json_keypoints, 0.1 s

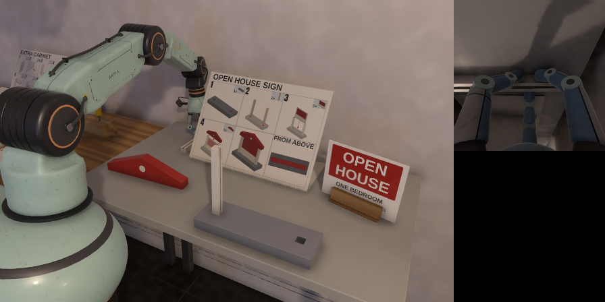R 654 95 18, 0 -12 -99, 88 -48 6, 25, tips 0 -20 146, 17 8 146, -19 11 147. Base. Camera -390 -615 595, 77 44 -46, 50 -87 0
{"arm": {"points": [653.9, 109.4, 137.0, 634.0, 105.3, 16.6, 673.2, 83.8, 19.2], "thumb": [0.0, -19.9, 145.9], "index": [17.0, 8.4, 146.1], "middle": [-19.3, 11.2, 146.8]}, "base": [0.0, 0.0, 0.000]}

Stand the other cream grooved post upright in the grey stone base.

{"arm": {"points": [654.2, 108.5, 135.5, 642.3, 100.1, 15.7, 665.6, 87.3, 17.2], "thumb": [0.0, -12.4, 142.5], "index": [6.0, 4.8, 140.6], "middle": [-5.8, 2.8, 139.4]}, "base": [-0.1, 0.2, 0.000]}
